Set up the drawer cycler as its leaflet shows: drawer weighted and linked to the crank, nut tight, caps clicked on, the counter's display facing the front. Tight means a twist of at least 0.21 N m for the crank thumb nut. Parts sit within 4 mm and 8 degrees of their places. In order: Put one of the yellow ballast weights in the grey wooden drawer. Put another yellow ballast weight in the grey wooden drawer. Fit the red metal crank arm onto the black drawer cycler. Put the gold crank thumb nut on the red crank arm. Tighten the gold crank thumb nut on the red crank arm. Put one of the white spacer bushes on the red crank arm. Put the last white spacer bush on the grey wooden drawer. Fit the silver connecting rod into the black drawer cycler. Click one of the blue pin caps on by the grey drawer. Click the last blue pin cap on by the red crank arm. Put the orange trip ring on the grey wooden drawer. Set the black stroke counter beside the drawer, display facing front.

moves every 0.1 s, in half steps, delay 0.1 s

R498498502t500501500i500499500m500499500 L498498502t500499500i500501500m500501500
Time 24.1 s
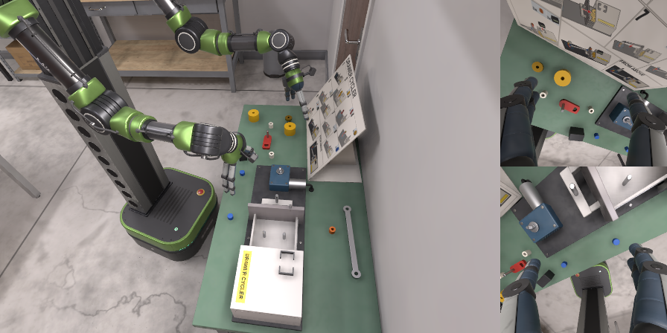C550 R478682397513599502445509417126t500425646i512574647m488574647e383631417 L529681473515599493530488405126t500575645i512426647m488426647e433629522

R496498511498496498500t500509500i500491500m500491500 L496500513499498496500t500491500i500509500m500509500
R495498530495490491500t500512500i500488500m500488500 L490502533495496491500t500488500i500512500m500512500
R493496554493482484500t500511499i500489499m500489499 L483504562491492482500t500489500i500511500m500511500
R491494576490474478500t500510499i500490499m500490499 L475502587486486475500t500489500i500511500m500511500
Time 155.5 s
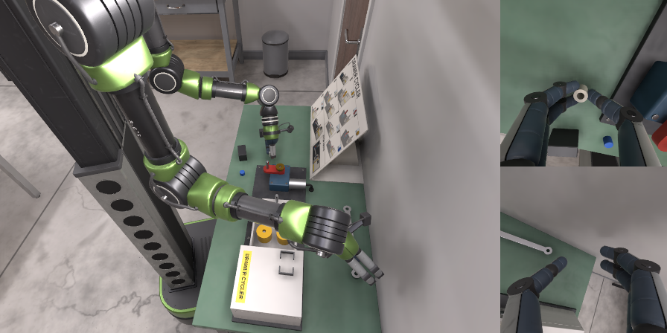C550 R552674315559578478528455415048t500467645i512532647m488532647e447631352 L503717447500600500509500400010t500512645i512485647m488486646e420631463

L496394497
L496382485500508500500t500489496
L491384460500522502500
L486404429500538502500
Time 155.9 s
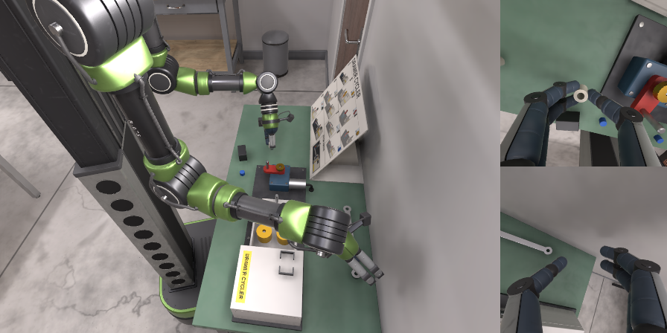C550 R552674315559578478528455415048t500467645i512532647m488532647e447631352 L503702447500600500509500400009t500513645i512486647m488487646e416631463

L481436401500554502500
L479466389500560500500
L478486395500558500500
L479498409498548502500
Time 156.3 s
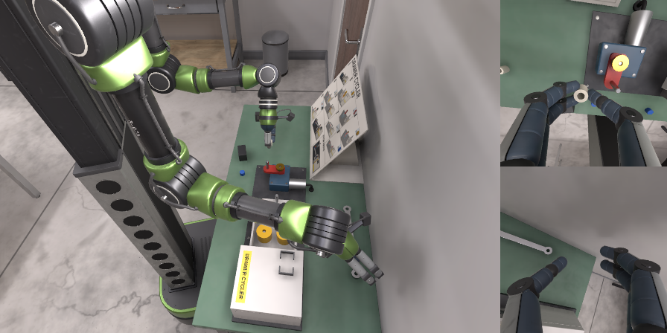C550 R552674315559578478528455415048t500467645i512532647m488532647e447631352 L500689434500600501484501401009t500513645i512486646m488487646e418631464

L484504430498538502500
L488508453498526502500
L494506475
L496506489
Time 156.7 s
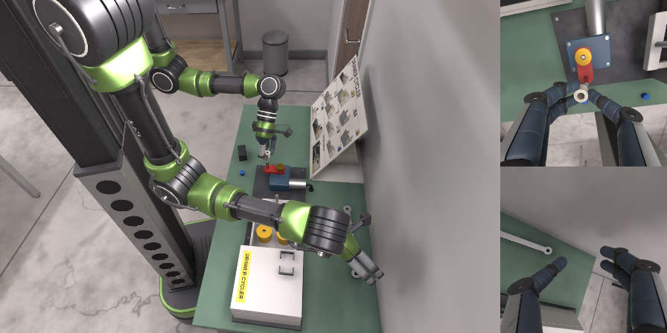C550 R552674315559578478528455415048t500467645i512532647m488532647e447631352 L498689421500600501461501408009t500513645i512486646m488487646e422631463

L496504497
L498504500
hold
hold
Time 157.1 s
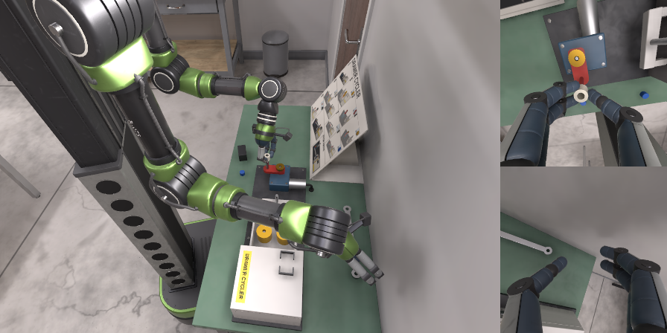C550 R552674315559578478528455415048t500467645i512532647m488532647e447631352 L498690419500600500459500409009t500513645i512486646m488487646e423631462

hold
hold
L498502502501500496500
L498504502499500492500
L497506504500500490500
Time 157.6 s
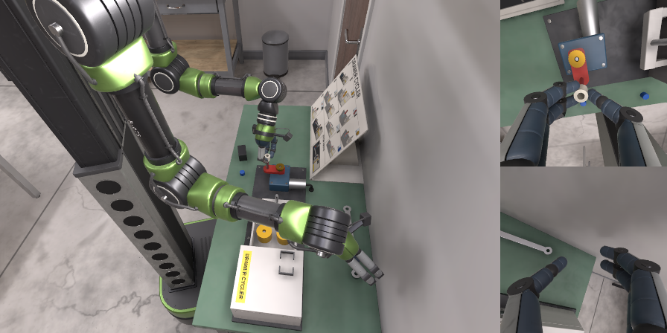C550 R552674315559578478528455415048t500467645i512532647m488532647e447631352 L498691419501600500459500409009t500513645i512486646m488487646e423631462

L495508503500500488500
L498510502t500490496i500513495m500506498
L498512502
L498514502
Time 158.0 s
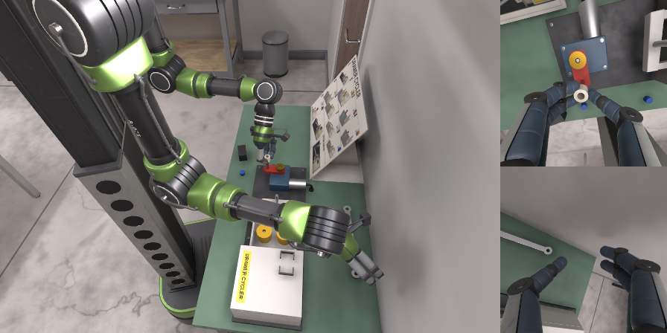C550 R552674315559578478528455415048t500467645i512532647m488532647e447631352 L498692420506600500459503409009t500513645i512486646m488487646e420631463

L498514502
L498514502
L498514502
L498514500
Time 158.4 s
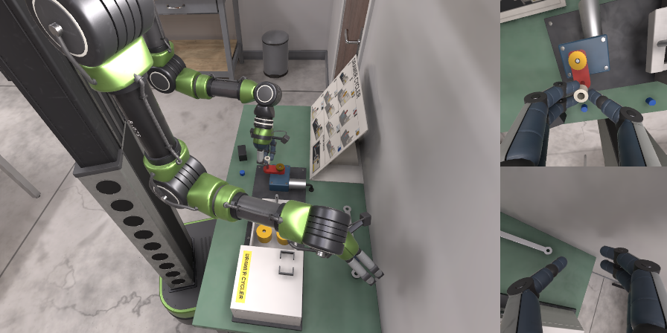C550 R552674315559578478528455415048t500467645i512532647m488532647e447631352 L498695420506600500459503409009t500513645i512486646m488487646e420631464

L500514500
L500514500
L500514500
L500514500
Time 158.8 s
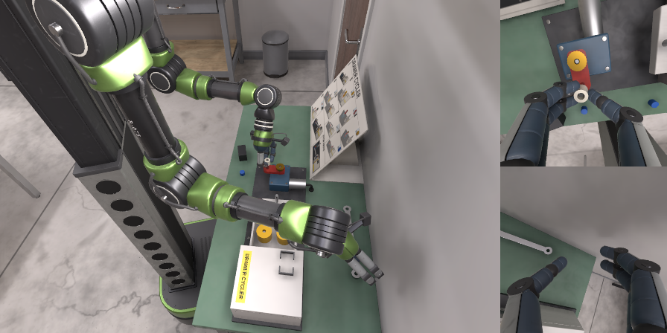C550 R552674315559578478528455415048t500467645i512532647m488532647e447631352 L498697420506600500459503409009t500513645i512486646m488487646e420631463

L500514500
L500512500
L500512500
L500514500
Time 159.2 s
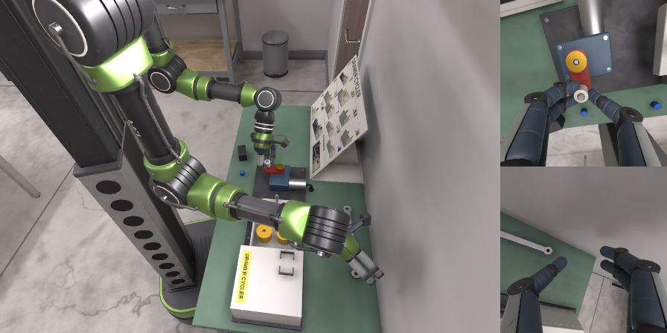C550 R552674315559578478528455415048t500467645i512532647m488532647e447631352 L498699420506600500459503409009t500513645i512486646m488487646e421631463

L500514500
L500514500
L500514500
L500514500
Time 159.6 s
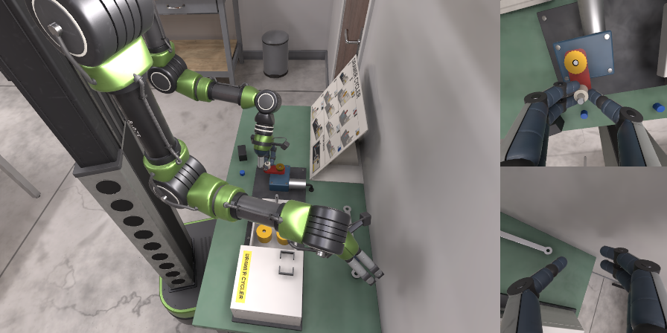C550 R552674315559578478528455415048t500467645i512532647m488532647e447631352 L498702420506600500459503409009t500513645i512486646m488487646e421631463

L500514500
hold
hold
hold
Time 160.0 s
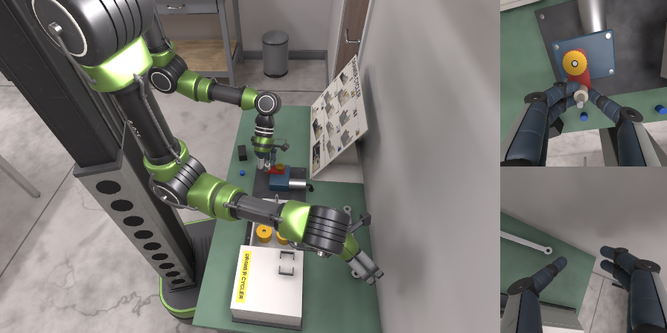C550 R552674315559578478528455415048t500467645i512532647m488532647e447631352 L498703420506600500459503409009t500513645i512486646m488487646e421631463

hold
L500500500
Li500513494
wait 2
Lt500493498i500509497m500504499
L498502500t500498499i500503499m500501499
L500504500t500501500i500499500m500499500
Lt500502500i500498500m500498500
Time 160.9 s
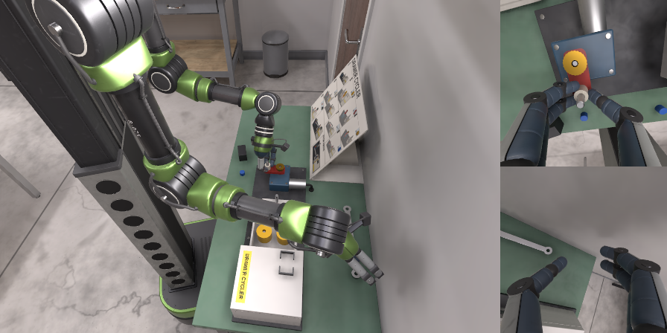C550 R552674315559578478528455415048t500467645i512532647m488532647e447631352 L498703420506600500459503409011t500514645i512485646m488486646e421631463

Lt500503500i500497500m500497500
Lt500505500i500496500m500495500
L498500502t500515500i500487500m500484501
Lt500519500i500480500m500476501
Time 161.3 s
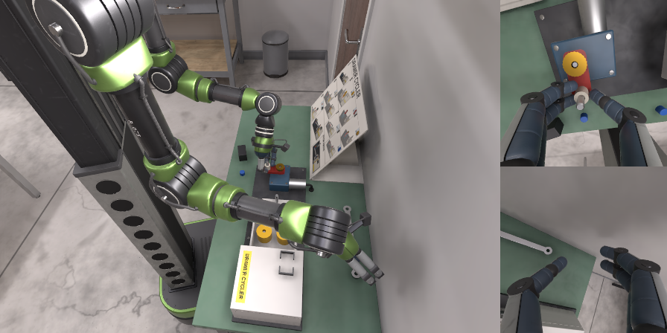C550 R552674315559578478528455415048t500467645i512532647m488532647e447631352 L498704420506600500459503409019t500518645i512482646m488483645e421631463

Lt500514500i500481500m500477500
Lt500507500i500489500m500492500
Li500498500m500501500
Li500502500
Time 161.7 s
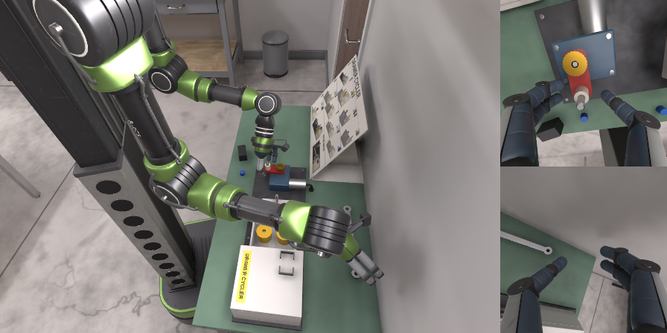C550 R552674315559578478528455415048t500467645i512532647m488532647e447631352 L498704420506600500459503409055t500535645i512463646m488462646e421631463

L498496500
L498486500m500502500
L498472502
L498452510500498498500
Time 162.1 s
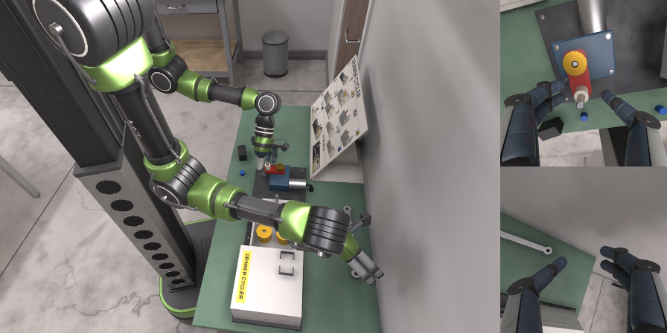C550 R552674315559578478528455415048t500467645i512532647m488532647e447631352 L498703420506600500459503409053t500535645i512465646m488465646e421631463

L498436524499492496500
L499432555498482489500
L499440587496470485500
L498460617498460479500
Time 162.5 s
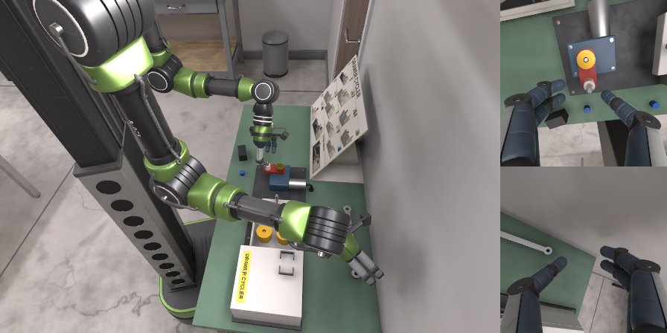C550 R552674315559578478528455415048t500467645i512532647m488532647e447631352 L498693424510600500464503407053t500535645i512465646m488466646e417631464

L498478638496452477500
L499492648496448475500
L500498652497446473500
L500502652497446473500
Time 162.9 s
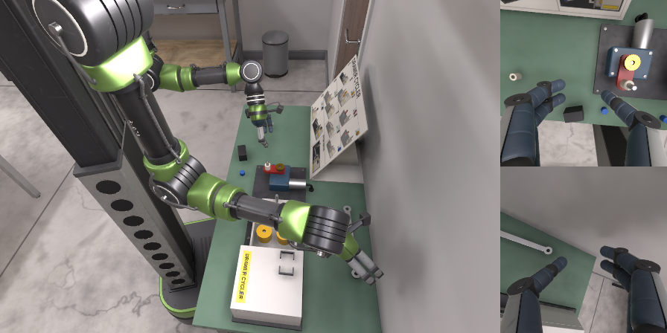C550 R552674315559578478528455415048t500467645i512532647m488532647e447631352 L499690446521598501490503401053t500535645i512465646m488466646e404630464

L500502652497446471500
L499502654499446471500
L500508650499446473500
L500530638498452475500
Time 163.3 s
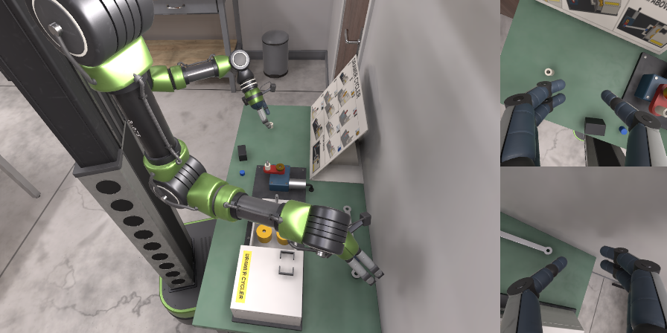C550 R552674315559578478528455415048t500467645i512532647m488532647e447631352 L499690470535594506519499402053t500535645i512465646m488466646e397628454

L500554618500458480500
L500574583500472486500
L500580549501482492500
L498572522
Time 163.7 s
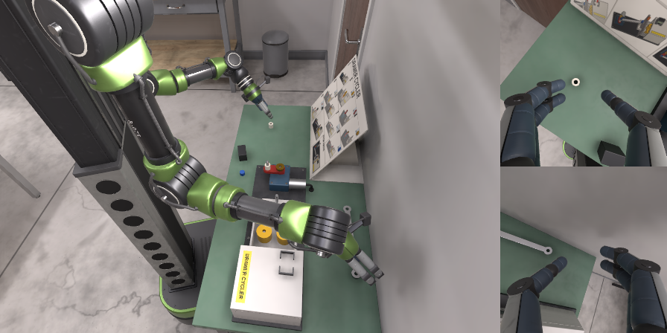C550 R552674315559578478528455415048t500467645i512532647m488532647e447631352 L500698488542590513539495408053t500535645i512465646m488466646e401628448

L497556508
L498534502
L498520500
hold
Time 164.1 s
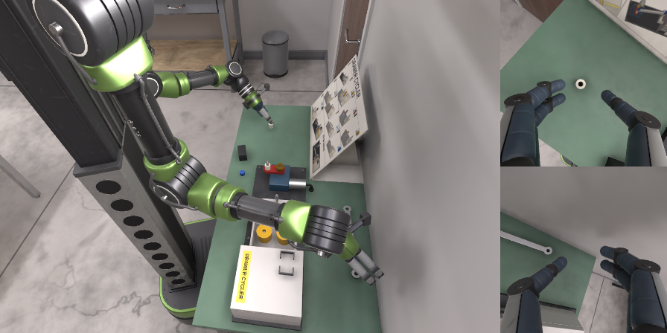C550 R552674315559578478528455415048t500467645i512532647m488532647e447631352 L500706490543589515542495409053t500535645i512465646m488466646e403628449

L498506502
hold
hold
hold
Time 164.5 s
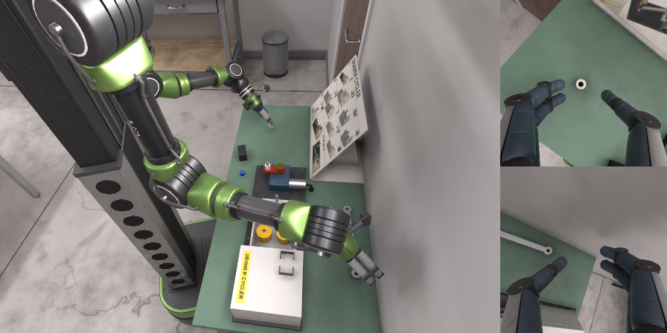C550 R552674315559578478528455415048t500467645i512532647m488532647e447631352 L500708490543589515542495409053t500535645i512465646m488466646e404629449

L502506502496500511500t500495500i500505500m500505500
L508514503492500523500
L515522507487500538500t500495500i500505500
L519528507484500548500t500495500i500505500m500505500
L521528510483500550500t500495500i500505500m500505500
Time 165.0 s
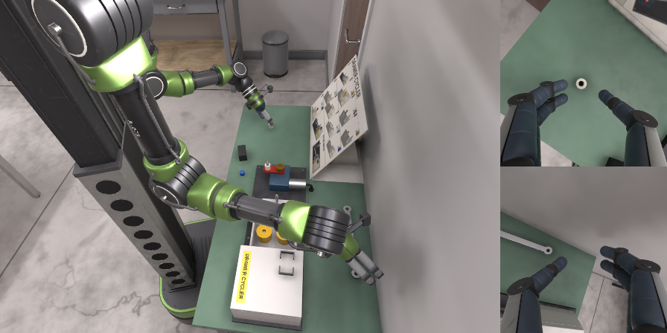C550 R552674315559578478528455415048t500467645i512532647m488532647e447631352 L501710490534593512542496409044t500530646i512469646m488470646e408630453

L519528509484500548500t500495500i500505500
L513530508487500538500t500495500i500505500m500504500
L509530506491500531500t500495500i500505500m500504500
L504526503t500495500i500504500m500504500
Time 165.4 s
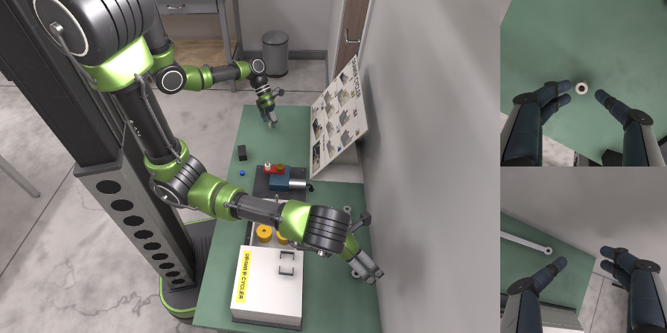C550 R552674315559578478528455415048t500467645i512532647m488532647e447631352 L503715491508600503543499410032t500524646i512475646m488475646e422631463

L502518500496500510500t500495500i500504500m500504500
L498512500t500495500i500504500m500504500
L500504500t500495500i500504500m500504500
Lt500495500i500504500m500504500
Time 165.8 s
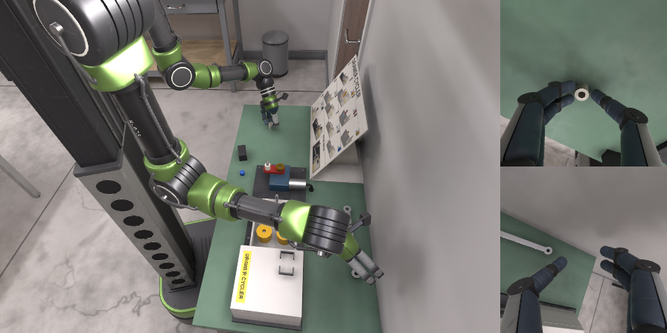C550 R552674315559578478528455415048t500467645i512532647m488532647e447631352 L504719491500600500543500410021t500518646i512480646m488480646e427631466

L498500500t500495500i500504500m500504500
L498500500t500495500i500504500m500504500
Lt500500499i500499500m500504500
Lt500501500m500504500
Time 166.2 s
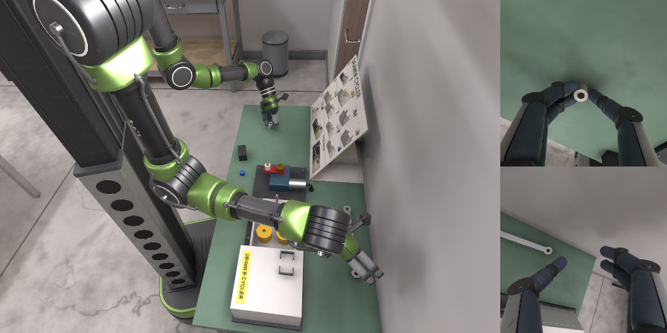C550 R552674315559578478528455415048t500467645i512532647m488532647e447631352 L504719491500600500543500410013t500513646i512483647m488484646e427631466

Lt500496498i500503499m500501499
Lt500490497i500507498m500504498
hold
Lt500491496i500508497m500505498
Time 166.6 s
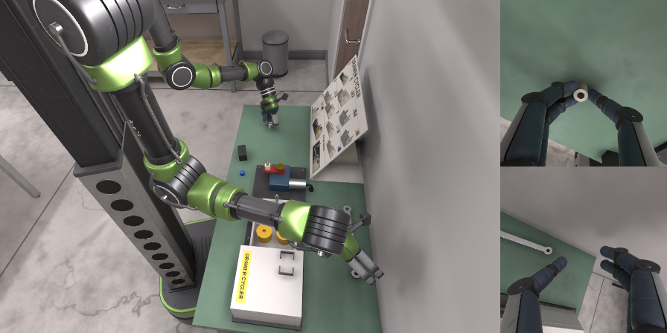C550 R552674315559578478528455415048t500467645i512532647m488532647e447631352 L504719491500600500543500410011t500512645i512483646m488485646e427631466

Li500509497m500506498
hold
Lt500492497
Li500510497
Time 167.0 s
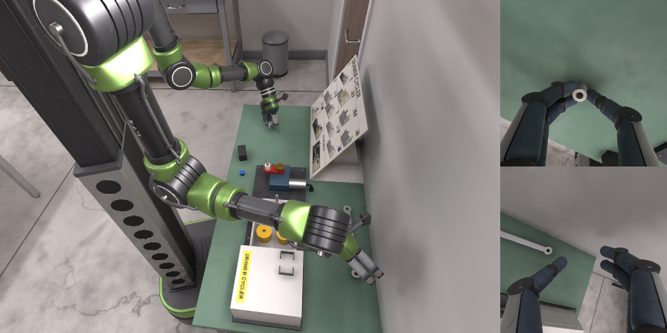C550 R552674315559578478528455415048t500467645i512532647m488532647e447631352 L504719491500600500543500410010t500511644i512483647m488486646e427631466

Lt500491497m500507498
hold
hold
L498482500t500490496i500510496
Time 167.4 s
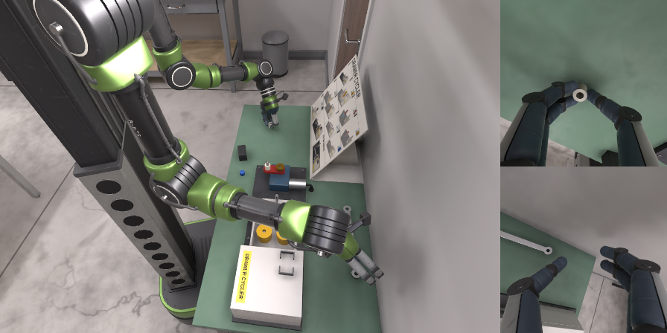C550 R552674315559578478528455415048t500467645i512532647m488532647e447631352 L504719491500600500543500410010t500511645i512484647m488486646e427631466

L498462500m500507497
L498434500i500511496
L498410500
L499382492500502500500t500489495
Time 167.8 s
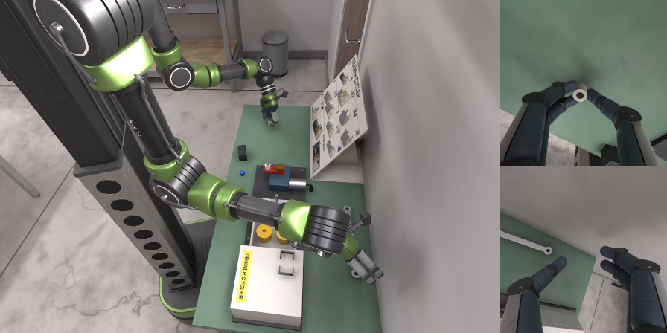C550 R552674315559578478528455415048t500467645i512532647m488532647e447631352 L504714491500600500543500410009t500511645i512484646m488486646e426631465

L498366477500508500500i500511496m500508497
L499380437500522500500
L496412394500538500500i500512496
L497450357500550502500
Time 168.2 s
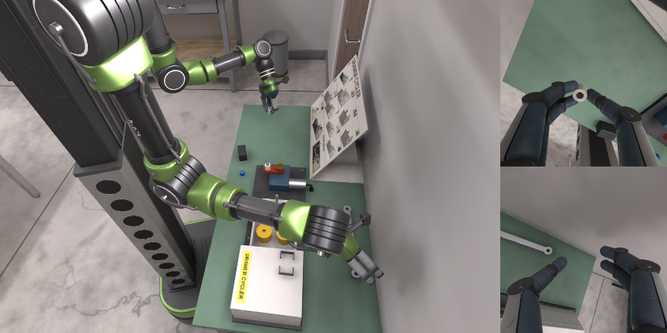C550 R552674315559578478528455415048t500467645i512532647m488532647e447631352 L504695488501600500539500408009t500511645i512484646m488486646e421631463

L496474339500558502500
L497490331498562502500
L498496327498566500500
L498500327498568500500
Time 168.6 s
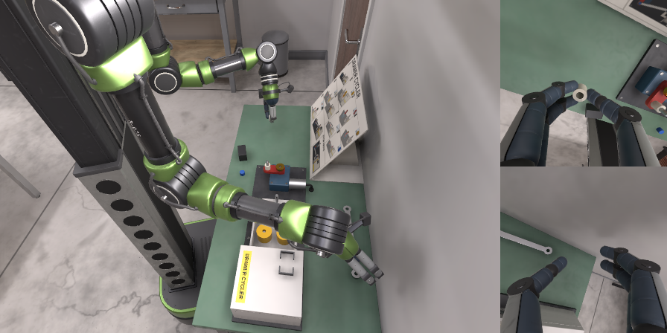C550 R552674315559578478528455415048t500467645i512532647m488532647e447631352 L504689464500600501511501401009t500511645i512484647m488486646e418631462

L496500327498568500500
L496500327496566499500
L496500325496566501500
L498500325498566502500
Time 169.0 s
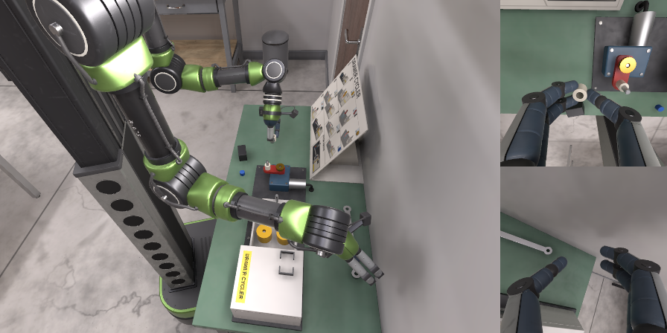C550 R552674315559578478528455415048t500467645i512532647m488532647e447631352 L504689437500600501474501403009t500511645i512484647m488486646e423631463

L498500325498566502500
L497500331498564500500
L496498337498560500500
L495498357498552500500
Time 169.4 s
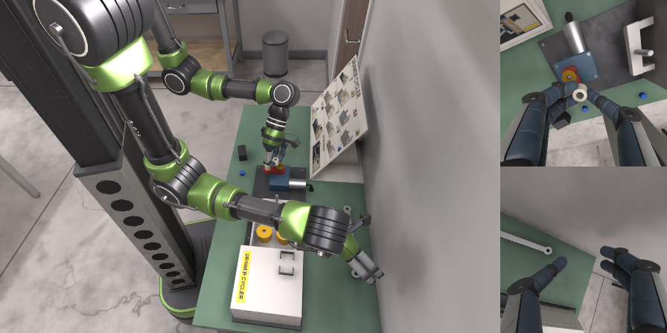C550 R552674315559578478528455415048t500467645i512532647m488532647e447631352 L504689410500600501442501419009t500511645i512484647m488486646e435630457

L495500377498544502500
L496504408498534502500
L497506435498524502500
L498506463498514500500
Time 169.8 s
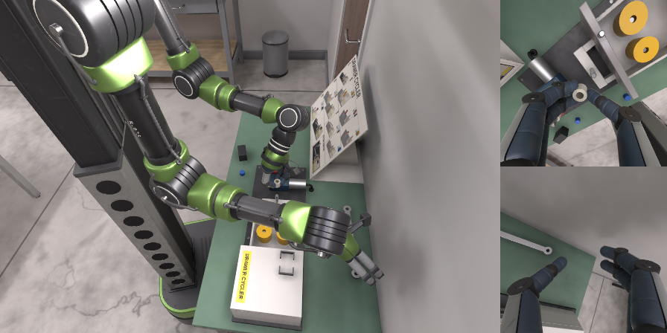C550 R552674315559578478528455415048t500467645i512532647m488532647e447631352 L504689388500600501423501437009t500511645i512484647m488486646e446627447

L497506481
hold
hold
L498502502
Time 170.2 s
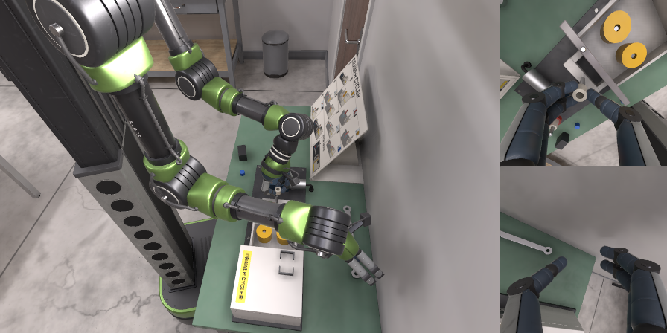C550 R552674315559578478528455415048t500467645i512532647m488532647e447631352 L504690384500600501419500442009t500511645i512484647m488486646e448626444

hold
L498500502
hold
hold
L498500502t500490496i500513495
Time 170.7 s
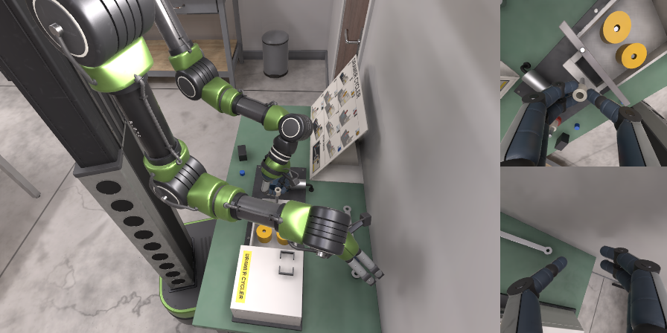C550 R552674315559578478528455415048t500467645i512532647m488532647e447631352 L504691383500600500419500442009t500511645i512484647m488486646e448626444

L496502501501500496500
L494504501501500494500
L491506503499500492500
L493508503499500492500
L495510503
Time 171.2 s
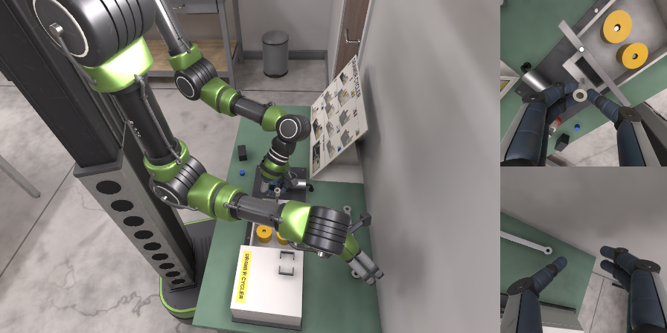C550 R552674315559578478528455415048t500467645i512532647m488532647e447631352 L504691383502600501419502442009t500511645i512484646m488486646e447626444

L498512502
L498514502
L498514502
L498514502
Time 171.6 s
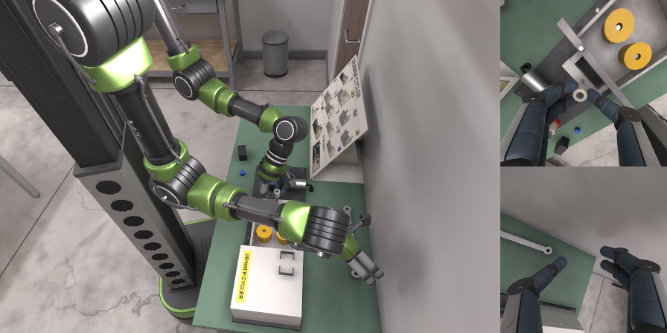C550 R552674315559578478528455415048t500467645i512532647m488532647e447631352 L503693384505600501419504442009t500511645i512484646m488486646e446626445

L498512502
L498512502
L498514502
L498514502
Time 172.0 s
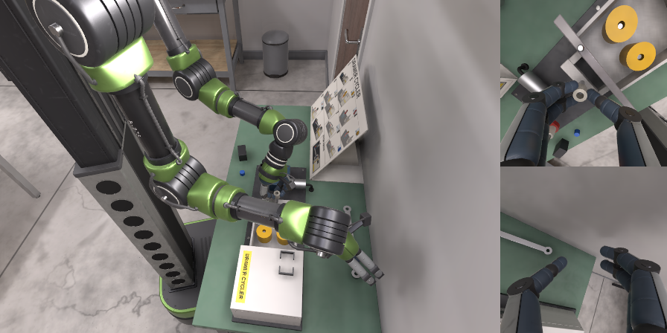C550 R552674315559578478528455415048t500467645i512532647m488532647e447631352 L503696384505600500419504442009t500511645i512484646m488486646e446626445

L498514500
L498512500
L498512502
L500512502
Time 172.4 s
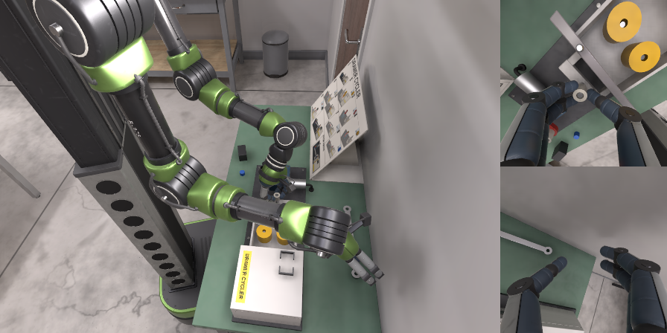C550 R552674315559578478528455415048t500467645i512532647m488532647e447631352 L503698383505600501419504442009t500511645i512484646m488486646e447626444

L500514502
L498514502
L498514502
L498512502
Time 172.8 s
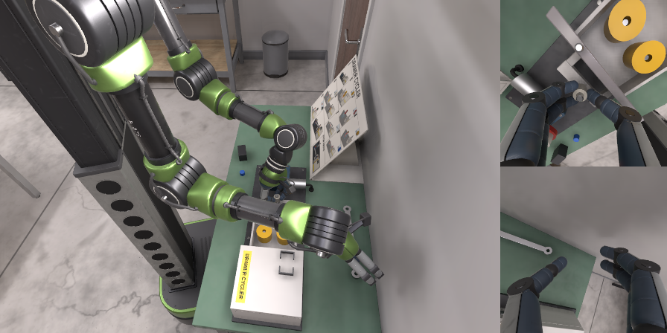C550 R552674315559578478528455415048t500467645i512532647m488532647e447631352 L503700384505600500419504442009t500511645i512484646m488486646e447626444

L498512502
L498514502
L498512500
hold
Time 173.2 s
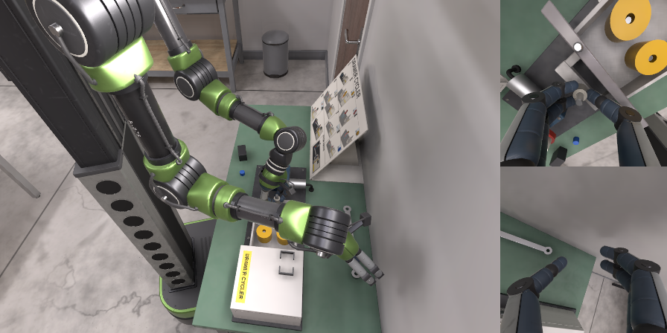C550 R552674315559578478528455415048t500467645i512532647m488532647e447631352 L503703384505600501419504442009t500511645i512484646m488486646e447626444

hold
hold
hold
L497502493t500488495i500515493m500510496
L495502483t500481491i500521491m500515494
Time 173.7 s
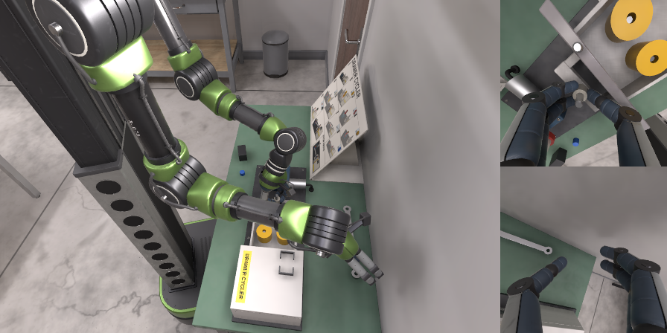C550 R552674315559578478528455415048t500467645i512532647m488532647e447631352 L503703383505600500419504442009t500511645i512484646m488486646e448626444

L493502468t500480490i500521490m500516493
L491502456
L490502443
L489502435
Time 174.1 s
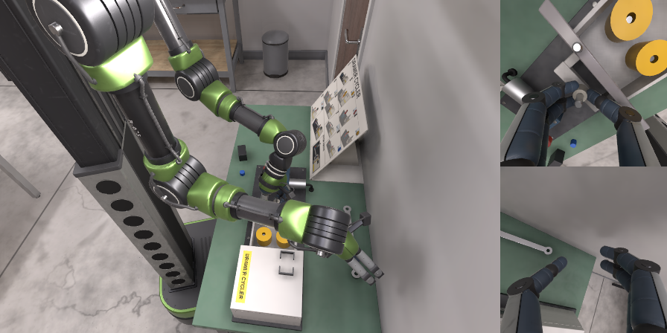C550 R552674315559578478528455415048t500467645i512532647m488532647e447631352 L503703380505600500419504442008t500511645i512485646m488487645e449625442

L489502435
L490502439
L491502450
L493502460
